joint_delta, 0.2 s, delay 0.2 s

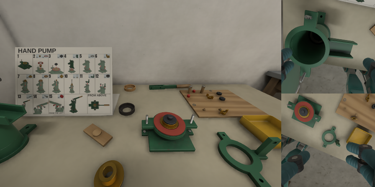R joints 110 76 -76 102 -67 98 -68, 433 -248 389, 0 1 -100, 49 -87 0, 58, tips 0 -38 145, 12 37 147, -12 37 147. L joints 78 94 -68 114 -81 84 -43, 389 376 240, 0 2 -100, 14 -99 -2, 114, tips 0 66 146, 12 -65 146, -12 -64 146. Torso joints 481. Base. Head 0 30. Camera 198 0 310, 87 0 -50, 0 -100 0

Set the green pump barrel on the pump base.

R500500500500500500500501t500500500i500500500m500500500 L456544496470500465351501t500501500i500500500m500500500
